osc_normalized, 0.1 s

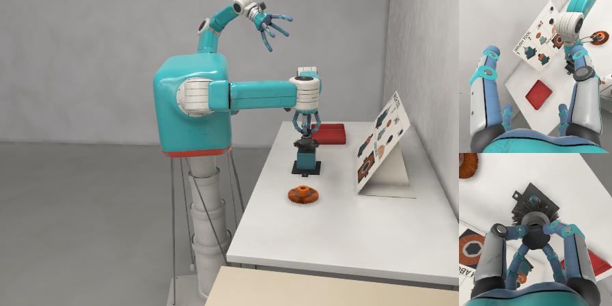R 417 37 167, -1 1 -100, 38 92 0, 34, tips 0 -23 122, 24 0 122, 0 25 122, -23 0 122. L 351 262 511, 66 -46 -59, -50 -86 11, 126, tips 0 73 123, 73 0 123, 0 -73 123, -73 0 123. Base. Camera 145 -1443 709, -2 92 -38, 100 -1 -8

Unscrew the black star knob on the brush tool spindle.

[0.000, 0.000, 0.000, 0.000, 0.000, -0.027, 0.69, 0.000, -0.094, 0.056, 0.125, 0.000, 0.094, 0.000, 0.125, 0.094, -0.125, 0.000, 0.100, 0.000, 0.000, 0.000, 0.000, 0.000, 0.000, -1.00, 0.000, 0.000, 0.000, 0.000, 0.000, 0.000, 0.000, 0.000, 0.000, 0.000, 0.000, 0.000, 0.000, 0.000, 0.000]
